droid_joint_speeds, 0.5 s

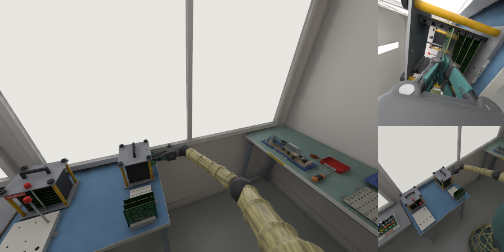R joints 57 21 121 51 148 73 -7, 919 11 958, -10 99 2, 0 2 -100, 1. Torso joints 739. Base. Camera 138 -24 1614, 85 -23 -48, -26 -97 0

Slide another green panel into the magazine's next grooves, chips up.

[0.01, 0.06, 0.01, -0.04, 0.02, 0.10, -0.01, 0.86, 0.000, 0.000, 0.000, 0.000]
